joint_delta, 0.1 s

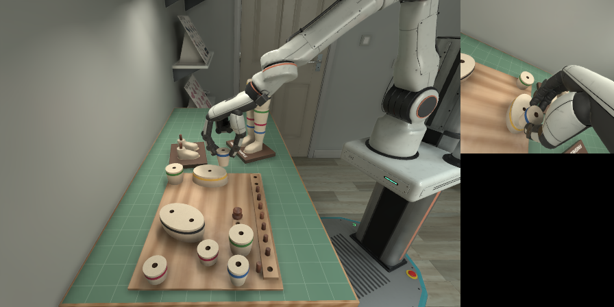R joints 7 16 109 -54 33 61, 673 -136 133, 4 -2 -100, 75 -66 4, 36, tips 22 38 177, 33 95 178, 9 95 178, -14 57 87, -30 57 78. Torso joints 531. Base. Camera 910 464 492, -34 -79 -50, -92 39 1

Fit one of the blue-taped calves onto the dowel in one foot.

R552520442599477343485t501518496i499492498m500490497r500501496l500501497 B500500500
